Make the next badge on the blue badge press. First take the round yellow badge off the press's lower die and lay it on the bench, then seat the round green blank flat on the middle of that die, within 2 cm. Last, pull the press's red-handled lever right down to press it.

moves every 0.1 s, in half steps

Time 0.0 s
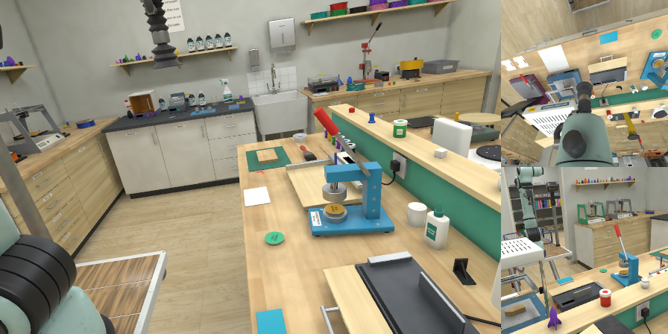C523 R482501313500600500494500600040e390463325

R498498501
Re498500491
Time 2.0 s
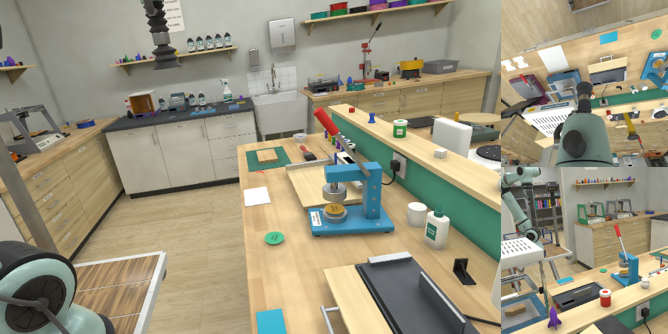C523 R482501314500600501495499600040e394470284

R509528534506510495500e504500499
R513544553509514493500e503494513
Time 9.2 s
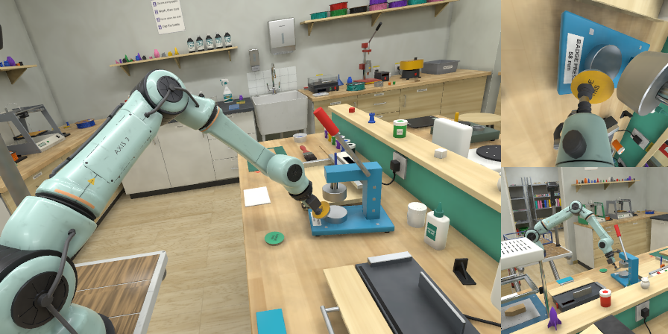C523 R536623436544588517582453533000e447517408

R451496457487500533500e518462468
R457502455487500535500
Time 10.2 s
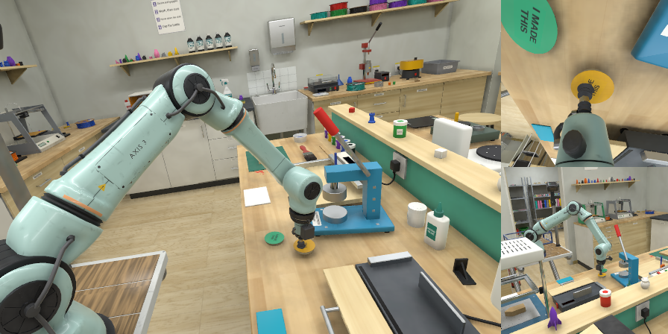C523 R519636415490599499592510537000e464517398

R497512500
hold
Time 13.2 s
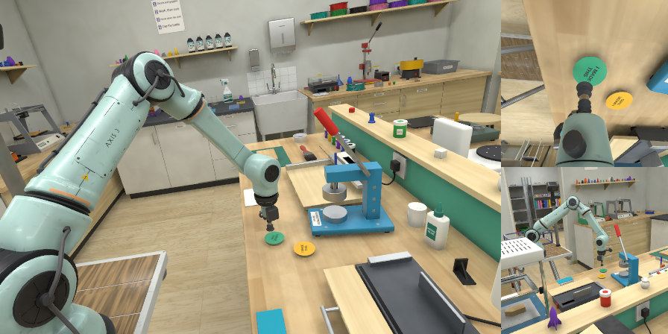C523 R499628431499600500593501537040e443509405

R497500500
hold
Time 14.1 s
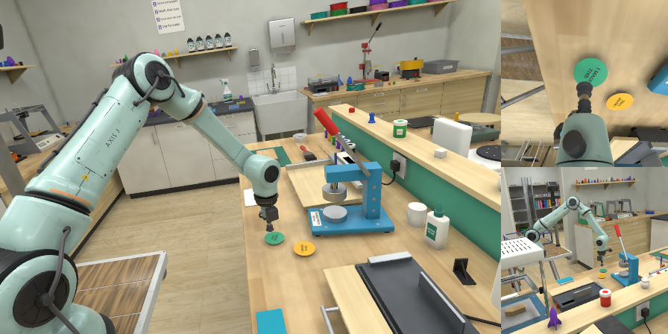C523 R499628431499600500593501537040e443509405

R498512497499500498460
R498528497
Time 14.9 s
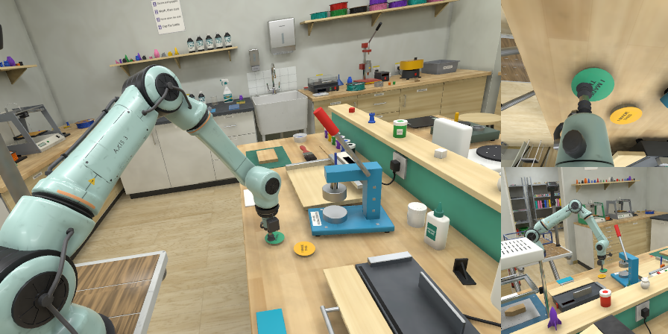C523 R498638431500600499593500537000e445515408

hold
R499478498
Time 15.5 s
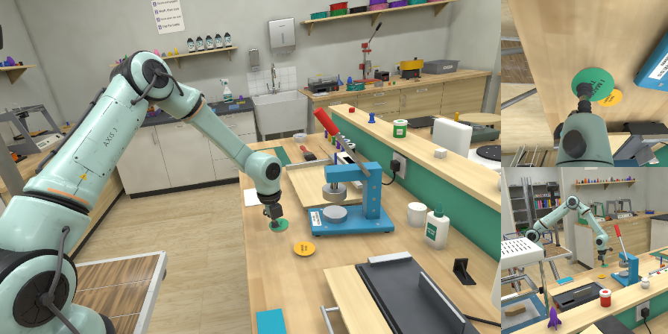C523 R505625431508600503593491537000e442508405

R575472508511500469500
R581480510513500467500
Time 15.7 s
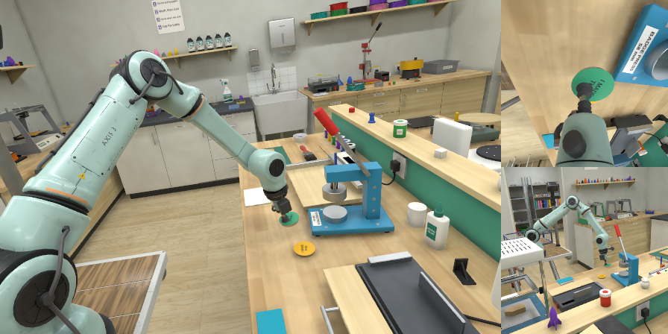C523 R514623432520598507591478536000e442508405

R584482511514500466500
R580488512513500467500
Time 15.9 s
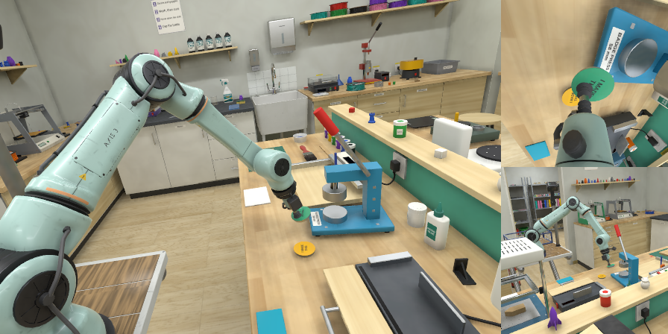C523 R523621434532594513587465534000e443510406

R573494512511500471500
R556498510508500478500
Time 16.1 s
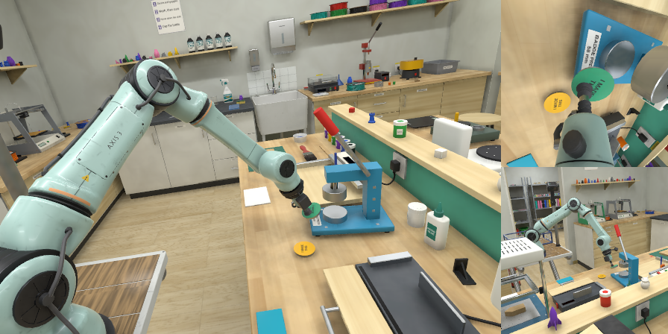C523 R531621435541590516583456533000e444513407

R538500506505500486500
R518500504502500493500
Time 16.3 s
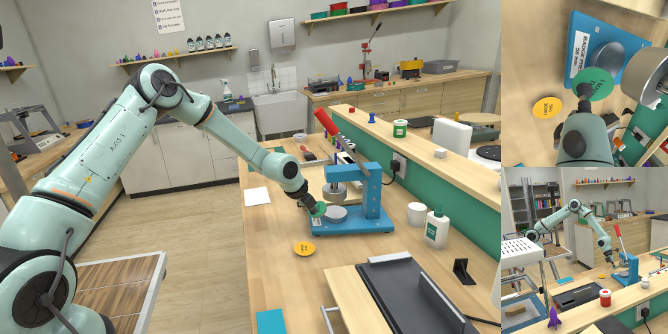C523 R534621436545588517581452532000e445515408

hold
hold
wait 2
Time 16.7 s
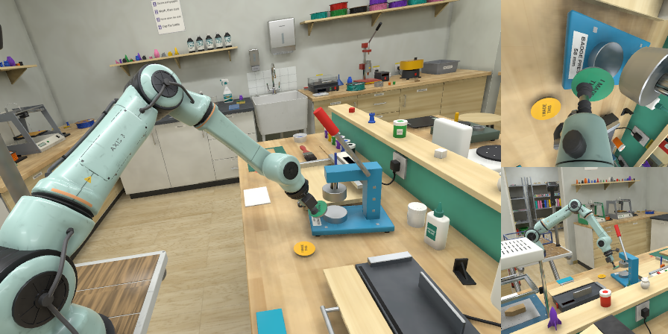C523 R534621436545587517581451532000e445515408

hold
R498500501
hold
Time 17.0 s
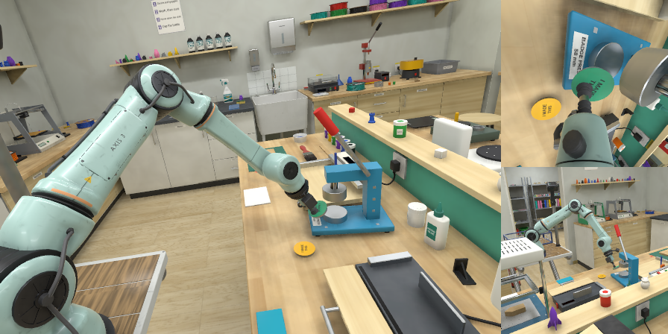C523 R534621436545587517581451532000e445515408

hold
hold
R512500506
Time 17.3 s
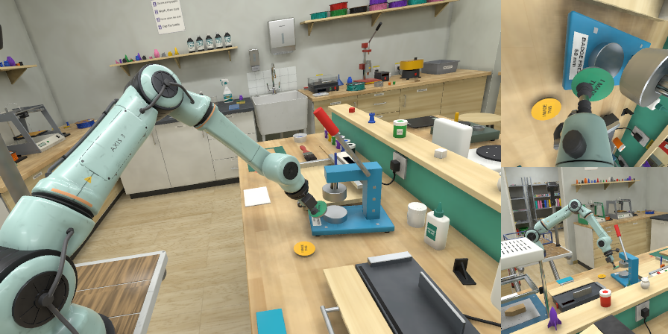C523 R535621436545587517581451532000e445516408

R526504510
R531506511
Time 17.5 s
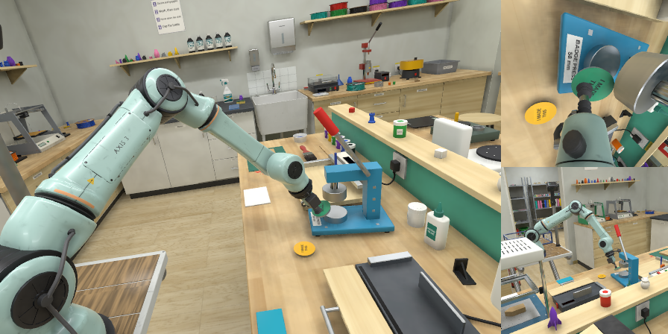C523 R538622438545588517581452532000e447518408

R533506513
R525512509
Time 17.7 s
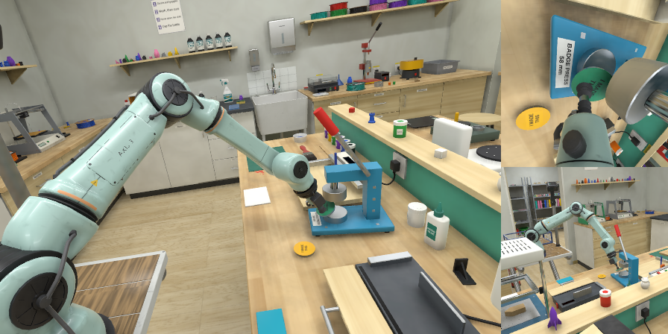C523 R542623439545588517581452532000e450520409

R514512505
R504506502
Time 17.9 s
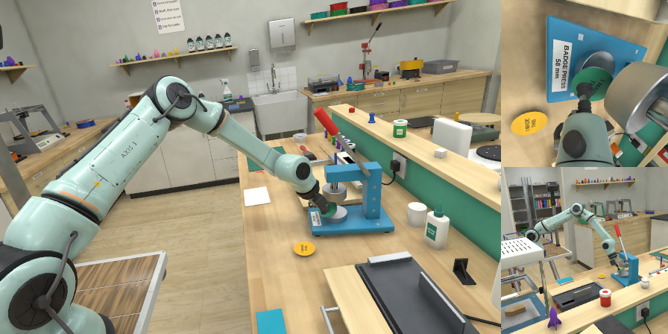C523 R543624440545588517581452532000e451522409

hold
R500498500
hold
R499500498500500500530
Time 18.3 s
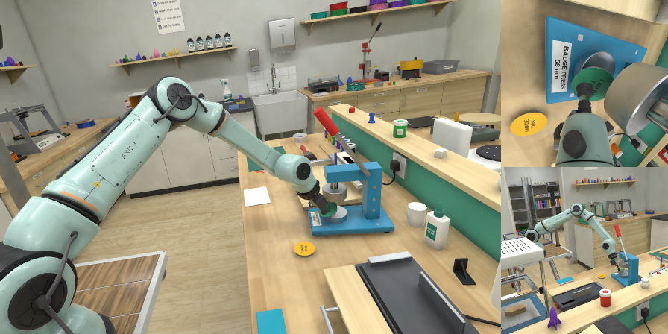C523 R543624440545587517581452532000e451523409

hold
hold
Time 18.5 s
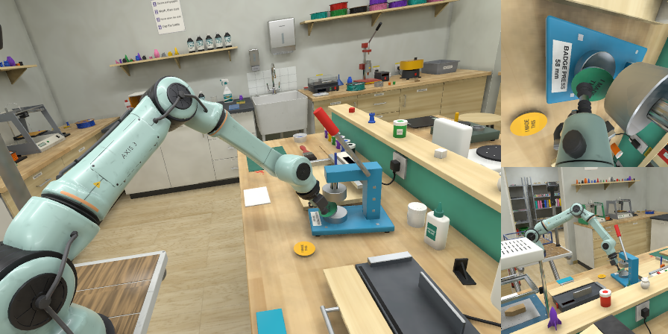C523 R543624440545587517581452532000e451523409

hold
hold
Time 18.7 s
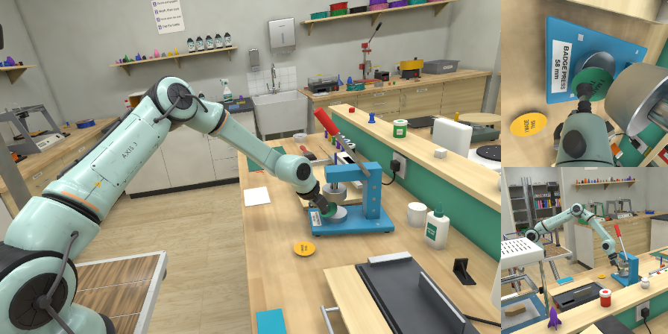C523 R543625440545588517581452532040e451523409

hold
R500496500502500499500
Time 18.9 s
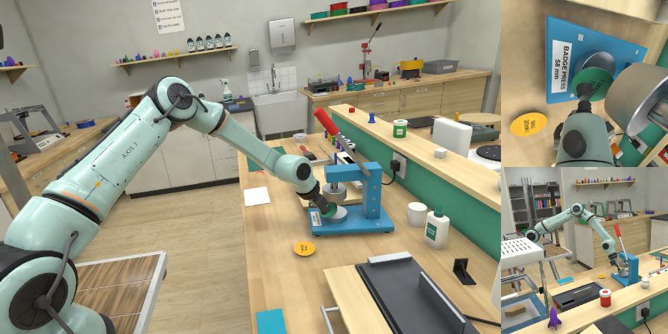C523 R543625440545587517581452532040e451523409

R503494500504500489500
R506494501508500478500
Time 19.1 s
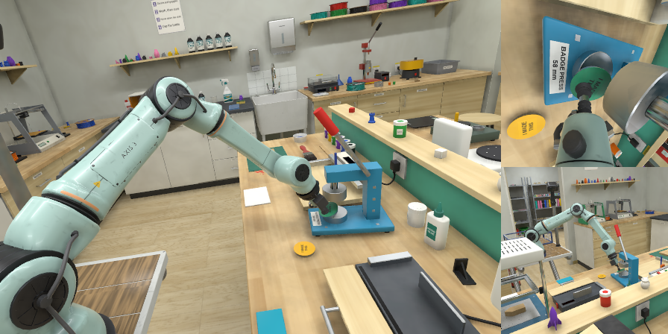C523 R544624440550584519579446531040e451523410

R508494504511500471500
R512492503513500467500
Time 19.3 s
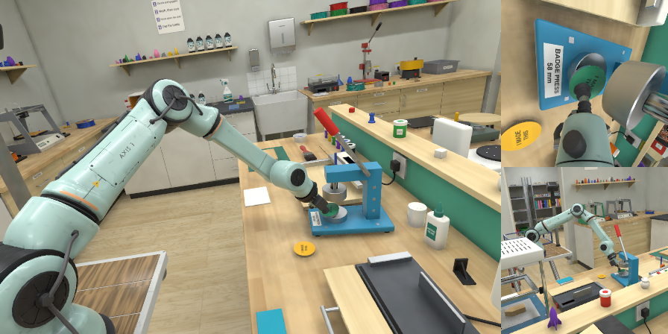C523 R545623441559577523572436528040e448524411

R514494505513500465500
R514496505513500465500
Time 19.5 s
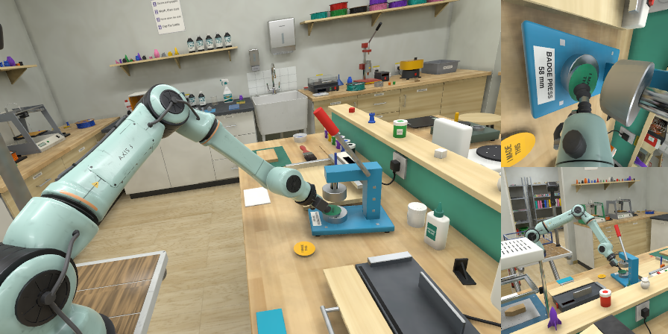C523 R547623441569568527563426525040e445527414

R511498504513500467500
R510498503511500471500
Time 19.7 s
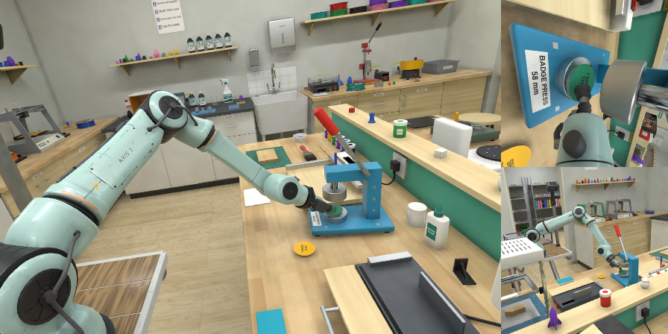C523 R548623442576558530554418521040e443530416

R507496502507500479500e483534518
R503494500504500489500e489520511
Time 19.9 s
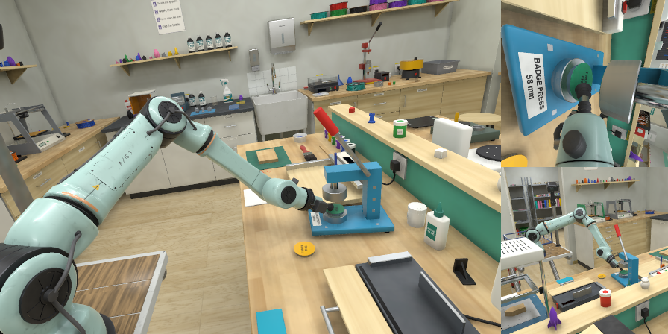C523 R549622442579553531549415519040e441534418

R499494498504500495500
R495490496502500496500
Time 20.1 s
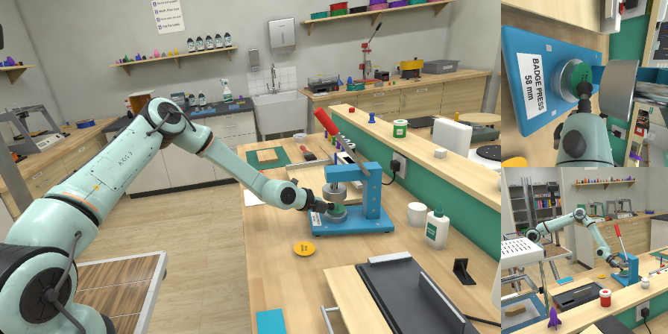C523 R548622442580551532547414518040e440534419

R482488493500500500500
R471488489496500505500
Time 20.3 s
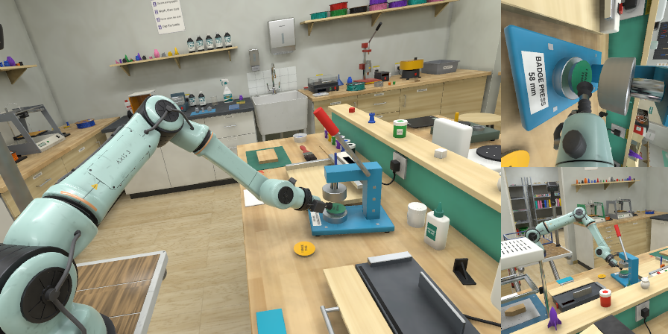C523 R546621441580552531548414519040e439533418

R463490485496500508500
R461490485498500507500
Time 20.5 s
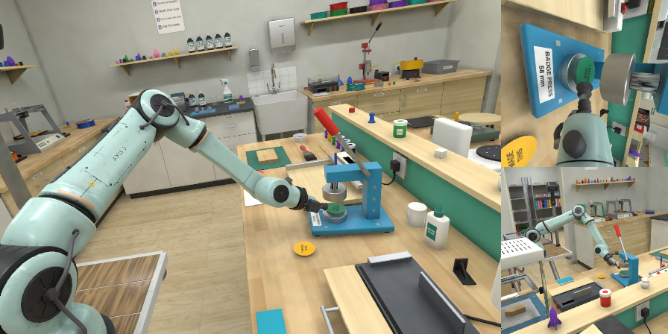C523 R542620439578555530551416520040e437529418

R469490486499500506500
R481492492
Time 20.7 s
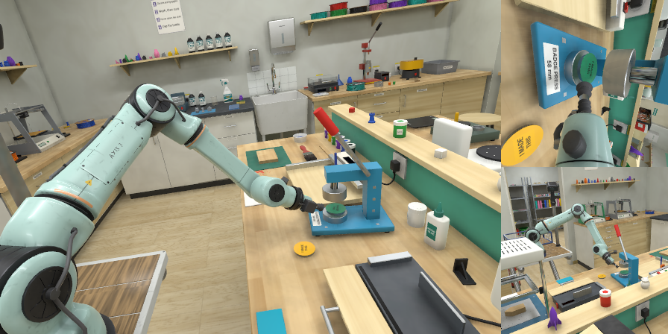C523 R539619438577556530552417520040e436526417

R491496495
hold
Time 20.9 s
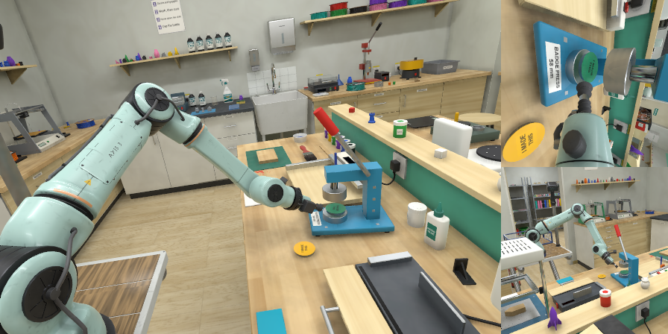C523 R539619438577556530552417520040e436525416

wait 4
R499496498
hold
hold
hold
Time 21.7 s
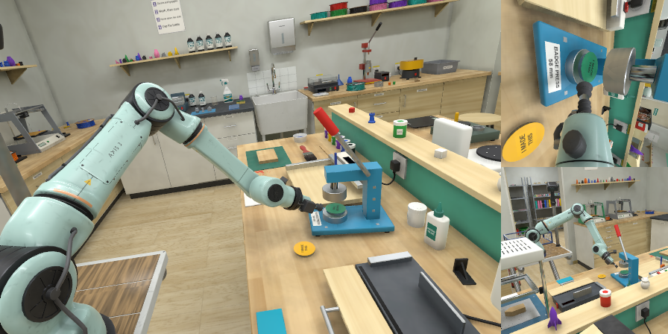C523 R539619438577556530552417520040e436525416

R484484492496500505500
R467468487496500511500
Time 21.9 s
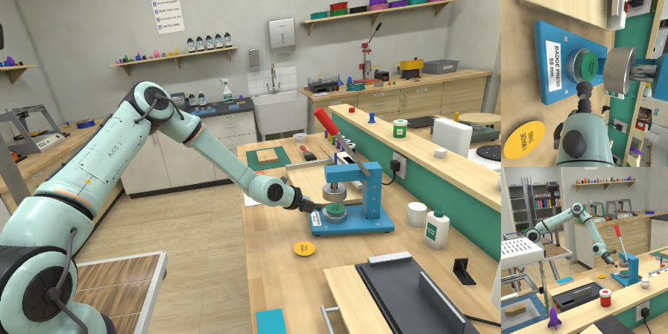C523 R538618437576558530554418521040e435523416

R454450483493500518500
R443436478491500525500
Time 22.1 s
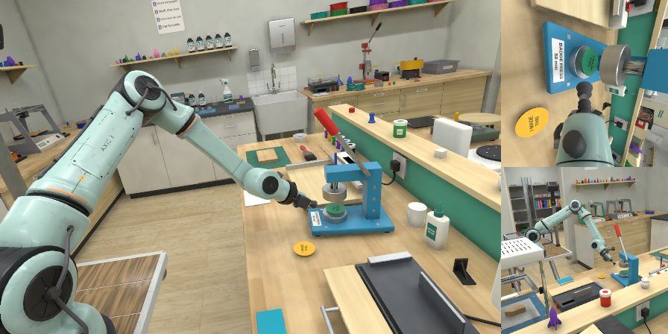C523 R533613436572563528559422523040e432515413

R444420480489500529500
R453410486488500530500
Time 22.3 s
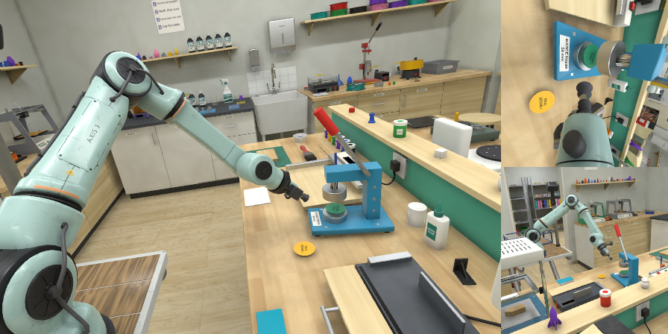C523 R527604434565571526567430526040e428505407

R469400493488500530500
R484396499489500529500e483442452
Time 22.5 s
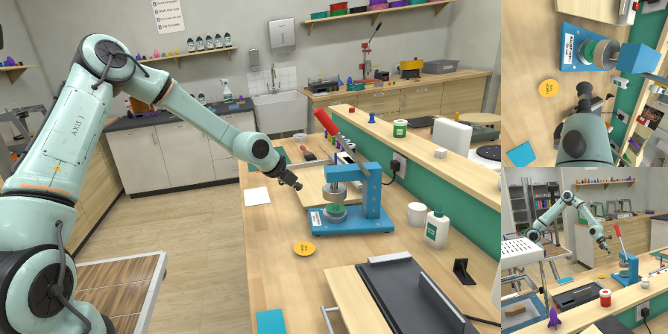C523 R523594433556580522574439529040e424497402

R494394505490500526500e495450454
R498392507490502526500e504460456
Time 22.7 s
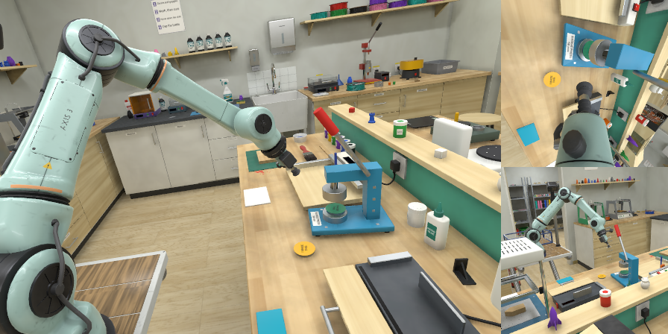C523 R522582433548586519580448532040e423491396

R498392507490502526500
R496394508490500526500
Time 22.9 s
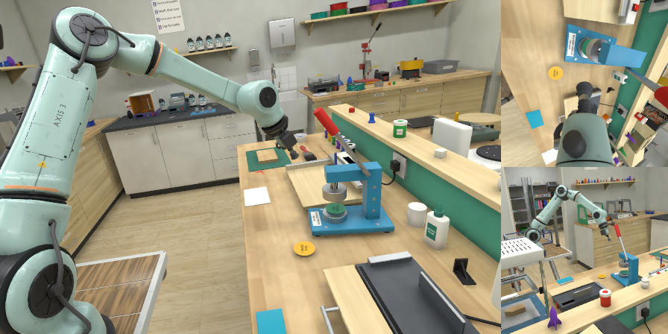C523 R522570434539591515584458533040e425488392

R496394508490500526500
R498394507489500529500
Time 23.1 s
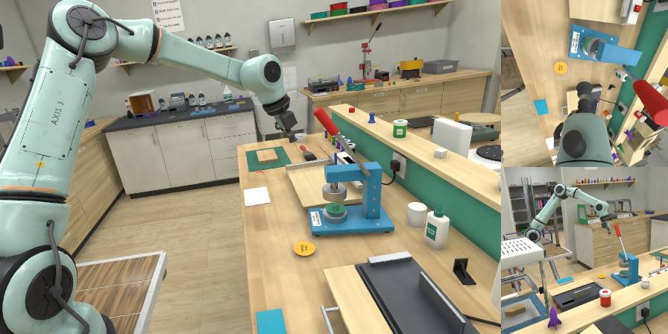C523 R522558435530595512588468534040e427485389

R502396506489500529500
R509402505490500526500
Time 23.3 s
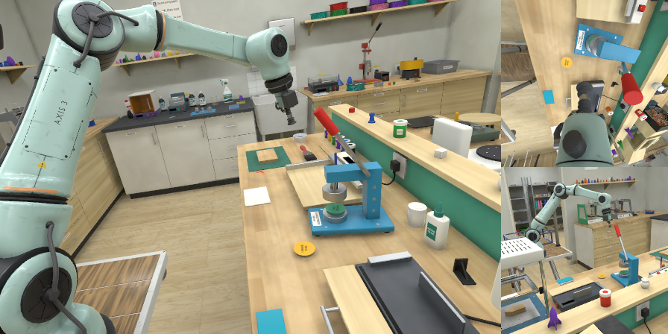C523 R522547436520598508591479536040e432485387

R534424501492500522500
R562448495493500518500
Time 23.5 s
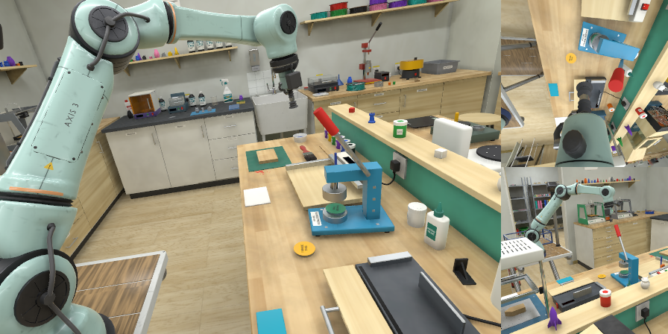C523 R526537437512599504592487536040e439489388

R575476492495500514500
R574498491497500510500
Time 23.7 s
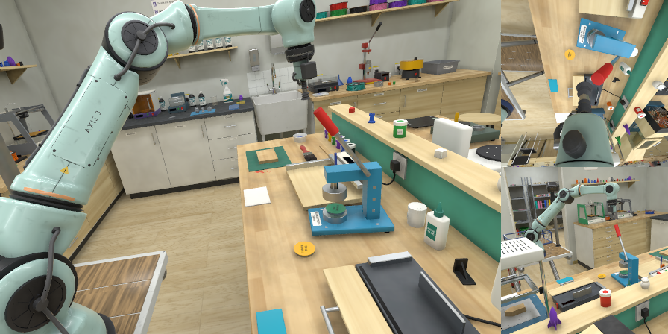C523 R535535436506600502593493536040e451496389

R552520492499500506500
R526534495500500503500
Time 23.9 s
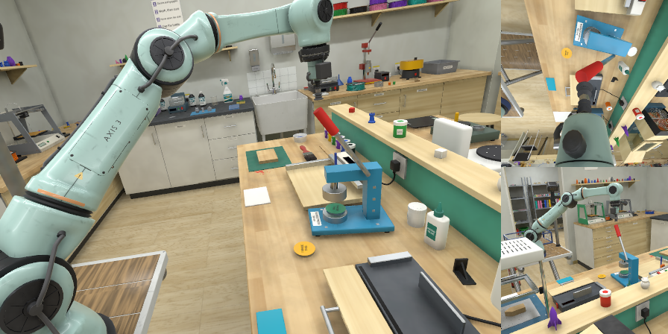C523 R541537435504600501593496536040e459502390

R503532498
R487530500498500501500
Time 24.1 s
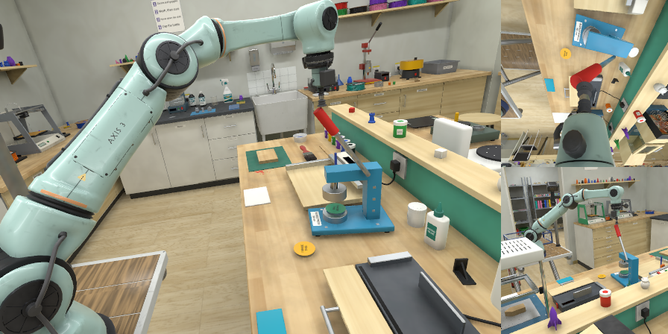C523 R542541435503600501593497536040e459503391

R461532502498500504500
R442544504499500506500
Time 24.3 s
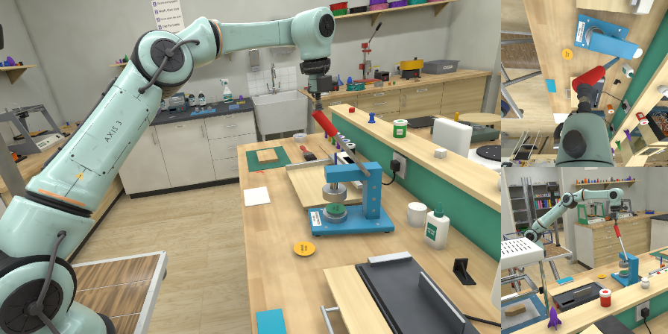C523 R539545435502600500593498536040e456501391

R434554506
R436562506
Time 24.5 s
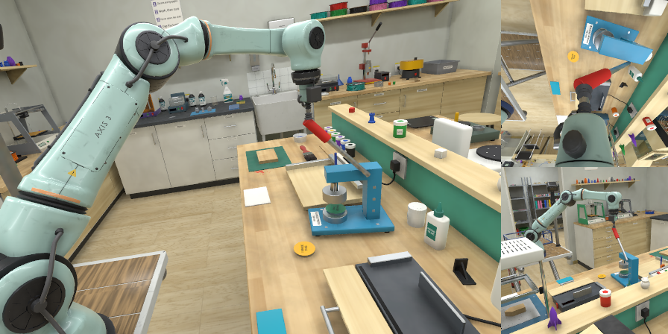C523 R532551436500600500593500536040e450497391

R441568505e450486514
R447574503
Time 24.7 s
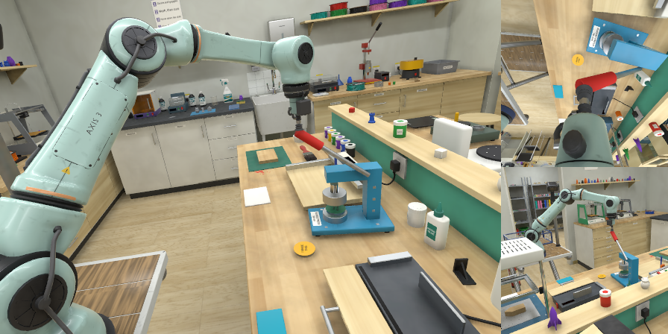C523 R525558437500600500593500536040e444495393

R457578503
R464582503
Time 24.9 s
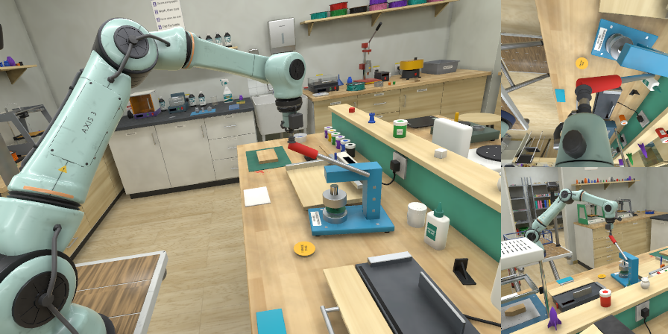C523 R520567437500600500593500536040e441495394

R471586502
R480584500
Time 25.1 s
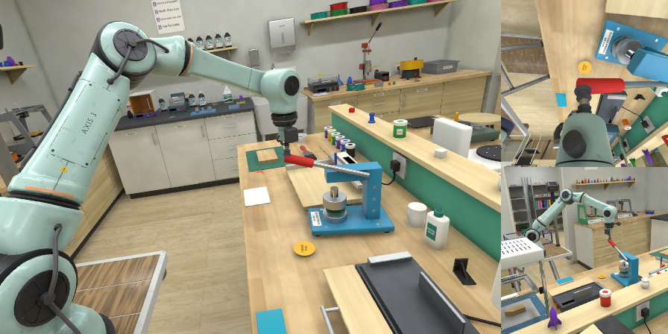C523 R517576438500600500593500536040e439496396

R489570499
R496552498
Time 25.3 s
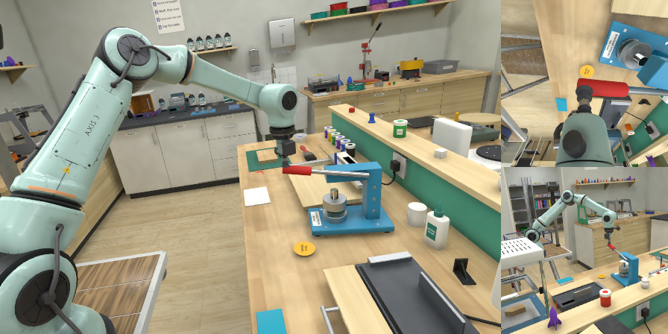C523 R515584438500600500593500536040e439498398

R503538498
R506532498
